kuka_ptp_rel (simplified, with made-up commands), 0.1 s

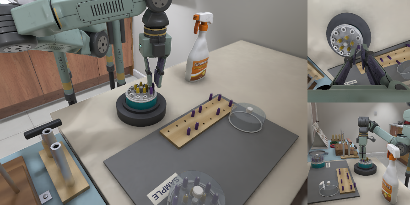R joints 45 111 -65 121 -59 98 -89, 553 139 129, 0 0 -100, 12 99 0, 13. Torso joints 617. Base. Camera 1065 -94 456, -73 34 -60, 40 92 2

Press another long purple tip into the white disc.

PTP_REL {A1 -1.57, A2 0.88, A3 -0.47, A4 -2.55, A5 0.11, A6 0.44, A7 0.19}
